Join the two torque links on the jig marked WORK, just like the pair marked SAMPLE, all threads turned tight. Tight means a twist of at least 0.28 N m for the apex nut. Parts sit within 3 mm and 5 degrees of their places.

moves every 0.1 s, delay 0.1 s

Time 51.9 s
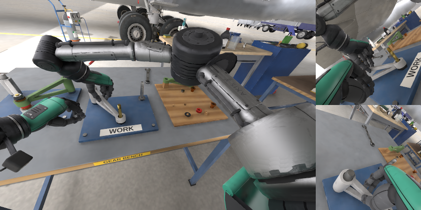C540 R448572351498600503561499579008t514533625i523556626m505557625r490543556l478542551e518516320 L436574326520580557469560426000t515459623i521449625m504450625r488449622l473447610e380525210 E469530

hold
Rt501513496i499493498m500495498
Rt500501500i500499500m500499500
R500498500t500499500i500501500m500501500
R500496500t500499500i500502500m500502500
R500487499t500499499i499502499m500502499
R500475499501500500500t500498500i499503500m500503500
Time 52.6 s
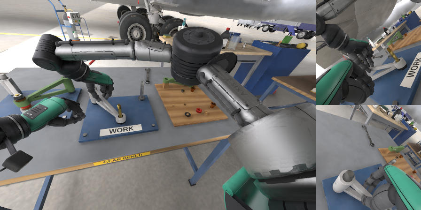C540 R448571351498600503561499579013t514530625i524558626m506559625r490543556l478542551e518515320 L436574326520580557469560426000t515459623i521449625m504450625r488449622l473447610e380525210 E469530

R502461500t500493499i500510499m500508500r500498503l501498502
R505453500500499500500t501488500i500514500m500513501r500497504l500499503e505477496
R512450501t501485500i501517499m500517500r500498506l501498505e512466492
R520452502500498500500t501488500i500514500m501514500e520460490
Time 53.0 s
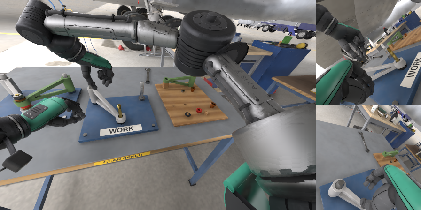C540 R450554351498600504560498580031t515522624i523569626m506569626r490540559l478541553e519509319 L436574326520580557469560426000t515459623i521449625m504450625r488449622l473447610e380525210 E469530

R533460505500497500500r500500503e533461492
R543470506500496500500i500504500r500500502l500500502e544470496
R551482507499496499500r500500502
R555493508499495499500m500501500r500500502l500500502
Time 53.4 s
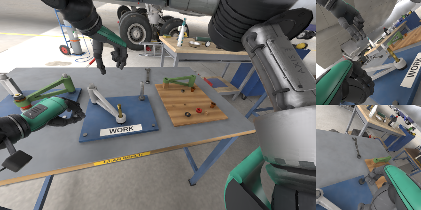C539 R464539353497600504556498583052t515513624i523580626m507580625r490540563l478540557e533494316 L436574326520580557469560427000t515459623i521449625m504450625r488449622l473447610e380525210 E469530

R556500509499495499500r500500502
R556502509500495499500r500500502e558506499
R556503508500495499500l501500501e556509495
R556503507499495499500e555513492
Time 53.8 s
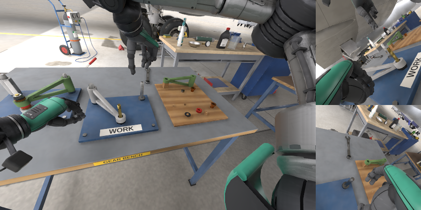C540 R488539357498600503550498587053t515513624i523581625m507581625r490540566l478540559e557495317 L436574326521580557469560426000t515459623i521449625m504450625r488449622l473447610e380525210 E469530

R556505508499495499500
R555506509499495499500
R556509509499496499500
R556509508500496499500
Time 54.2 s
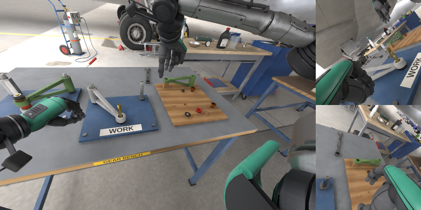C540 R511542360498600502543499590053t515513624i523581625m507581625r490540566l479540559e580502313 L436574326521580557469560426000t515459623i521449625m504450625r488449622l473447610e380525210 E469530

R555511508500495499500
R554512508500495499500
R554513508499495499500
R555513508500495499500
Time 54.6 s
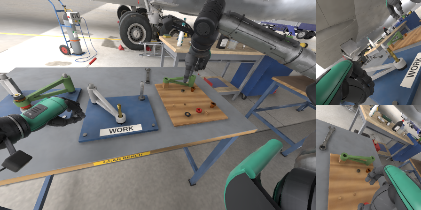C540 R535547364499600501537499593053t515513624i523581625m507581625r490540566l479540559e599518305 L436574326521580557469560426000t515459623i521449625m504450625r488449622l473447610e380525210 E469530

R555513508500496499500
R555514508500496499500
R554514508499495499500
R553515508499495500500
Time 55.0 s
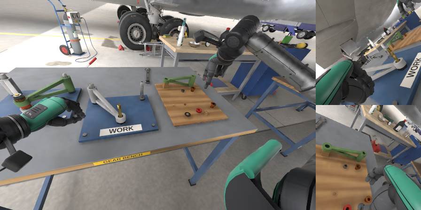C540 R558553367499600500530500595053t515513624i523581625m507581625r490540566l479540559e609535292 L436574326521580557469560426000t515459623i521449625m504450625r488449622l473447610e380525210 E469530

R547520507500496500500
R539529505500497499500
R523537503e504519480
R509542501e502516484
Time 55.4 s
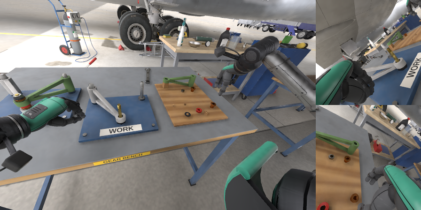C540 R576563370499600499525501597053t515513624i523581625m507581625r490540566l479540559e613546281 L436574326520580557469560426000t515459623i521449625m504450625r488449622l473447610e379525210 E469530

R500535500
R499524500
R499511500
hold
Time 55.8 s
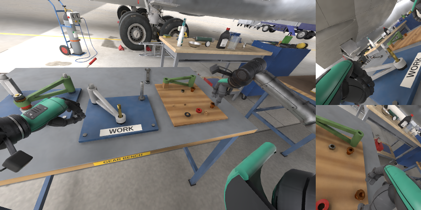C539 R577576370500600499524501597053t515513624i523581625m507581625r490540566l479540559e614550276 L436574326520580557469560426000t515459623i521449625m504450625r488449622l473447610e380525210 E469530

hold
R500507499t500503500i500497500m500497500
R500514498t500505500i500495500m500495500
R500514499t500505500m500495500
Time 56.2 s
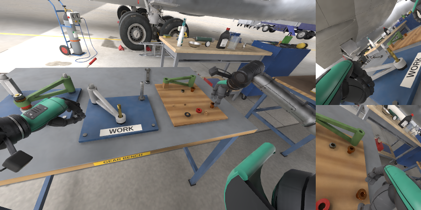C539 R577579370500600499525501597050t515514624i523579625m506579625r490540566l479540559e614550276 L436574326520580557469560426000t515459623i521449625m504450625r488449622l473447610e380525210 E469530

R499509500t500505500i500495500m500495500
R500505500t500504500i500495500m500495500
Rt500504500i500495500m500495500
Rt500504500i500495500m500495500
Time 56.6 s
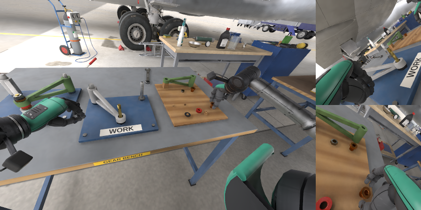C539 R576582370500600500525500597038t515520624i523573625m506573625r490540566l479540559e615551275 L436574326520580557469560426000t515459623i521449625m504450625r488449622l473447610e380525210 E469530

Rt500504500i500495500m500495500
Rt500504500i500495500m500495500
Rt500504500i500495500m500495500
Rt500504500i500495500m500495500
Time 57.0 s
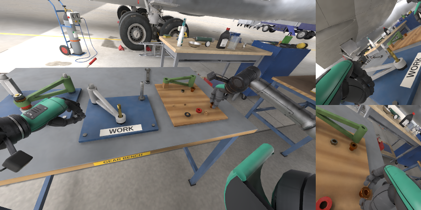C539 R576582370500600500525500597028t515524624i523567626m506567625r490540566l479540559e615551274 L436574326520580557469560426000t515459623i521449625m504450625r488449622l473447610e380525210 E469530

Rt499505500i500495500m500495500
Rt499500500i500494500m500497500
R499498500t500504499i500498499m500498499r500500499
R497491499t501509498i500498499m500497498r500500497l500500498
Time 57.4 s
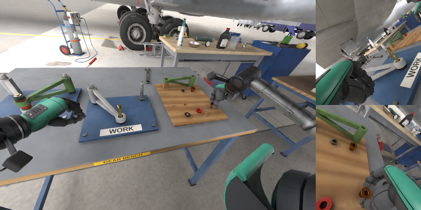C539 R576582370500600500525500597023t515524625i524563626m506563626r490540566l479540559e615551274 L436574326520580557469560426000t515459623i521449625m504450625r488449622l473447610e380525210 E469530

R491483497501499500500e499500504
R476482492t501510498i499496499m500496499r500500497l500500497e498497509
R460486487500499500500i499495499r500500497e497492515
R452488484l501500498e496486520
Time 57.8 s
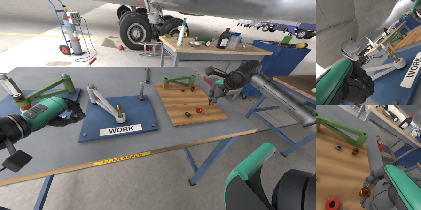C540 R570576368500600501524500597022t515527624i524564626m507564626r490540563l479540557e614550276 L436574326520580557469560426000t515459623i521449625m504450625r488449622l473447610e379525210 E469530

R451489484499499500500r500500497l501501498e495483523
R451490483
R451489484500498500500r500501497l500500498
R451490484
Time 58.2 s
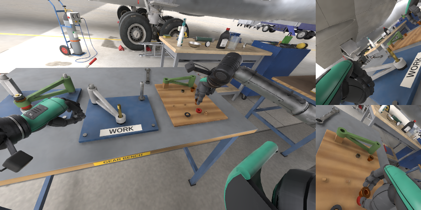C539 R549572361500600500523500597022t515526624i524563626m507563626r490540560l479540554e612543286 L436574326520580557469560426000t515459623i521449625m504450625r488449622l473447610e379525210 E469530

R450489483499498501500t502509498l500501498
R450489483
R451489484r500501499l500501499
R451489484500499500500
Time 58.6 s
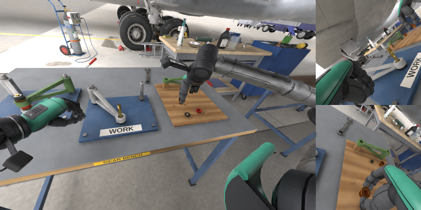C539 R528568354500600500521500598022t516526624i524563626m507563626r490541558l479541552e605529299 L436574326520580557469560426000t515459623i521449625m504450625r488449622l473447610e380525210 E469530

R451489484500498501500
R451490484
R451489484
R450489484500499500500
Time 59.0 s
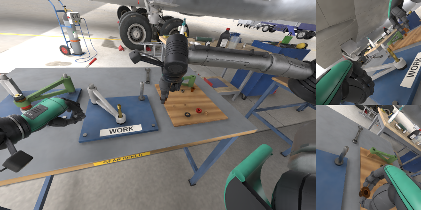C539 R507563347500600500519500598022t516527624i524563626m507563626r490542558l478541552e590515311 L436574326520580557469560426000t515459623i521449625m504450625r488449622l473447610e380525211 E469530

R450489483500498500500e453469514
R451489483e452470509
R452488484500499501500t500508498r499501500e452478507
R451488484500498501500e451483505
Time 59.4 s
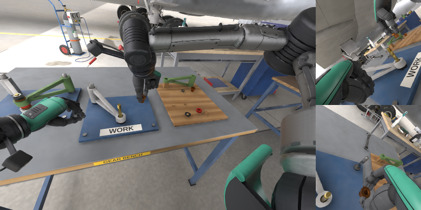C540 R487558340500600500518500598022t516527624i524563626m507563626r490542558l478541552e570503318 L436574326520580557469560426000t515459623i521449625m504450625r488449622l473447610e380525210 E469530

R454491485e453487502
R468498489e466494501
R484506494e484501502
R495506499e495501501
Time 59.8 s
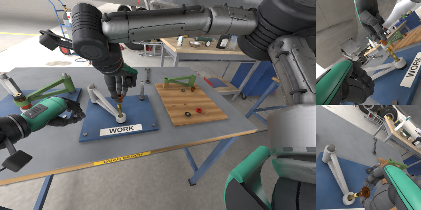C540 R471556335500600500516500599022t516526624i524563626m507563626r489542558l478541552e552497319 L436574326521580557469560426000t515459623i521449625m504450625r488449622l473447610e380525210 E469530

R500503500
hold
hold
R500503500t500510498i499494498m499495498
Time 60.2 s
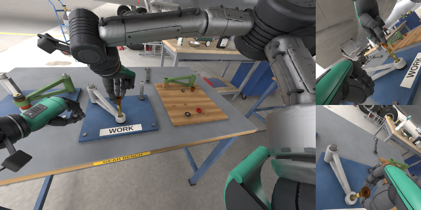C540 R470557335500600500516500599022t516526624i524563626m507563626r489542558l478541552e550497319 L436574326520580557469560426000t515459623i521449625m504450625r488449622l473447610e380525210 E469530

R501507500t500511498m499494498r500500499l500500499
R501512500
R501515499
R500518499r500501499
